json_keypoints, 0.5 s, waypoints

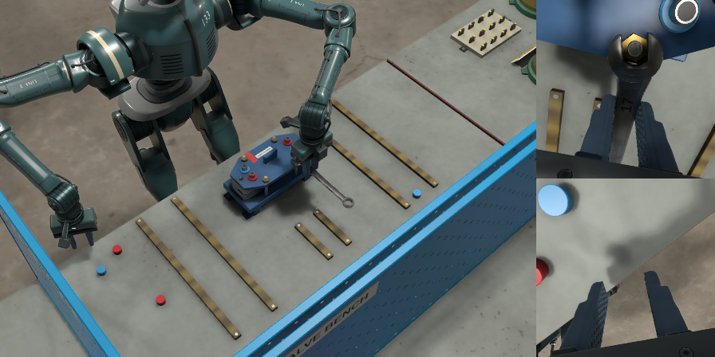R 246 -486 853, 0 0 -100, -45 -89 0, 35. L 504 107 947, 1 1 -100, -1 100 1, 20. Base. Camera 1289 -699 2364, -47 39 -80, 64 77 0
{"right": {"points": [245.8, -485.8, 972.8, 258.2, -461.6, 852.7, 233.1, -510.8, 852.9]}, "left": {"points": [502.7, 106.6, 1066.6, 504.1, 127.4, 946.7, 504.4, 87.2, 946.5]}, "base": [0.0, 0.0, 0.000]}

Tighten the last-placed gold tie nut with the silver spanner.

{"right": {"points": [245.8, -486.2, 972.6, 258.2, -461.9, 852.5, 233.1, -511.0, 852.6]}, "left": {"points": [502.9, 98.3, 1067.6, 505.9, 107.6, 947.5, 503.0, 87.8, 947.6]}}
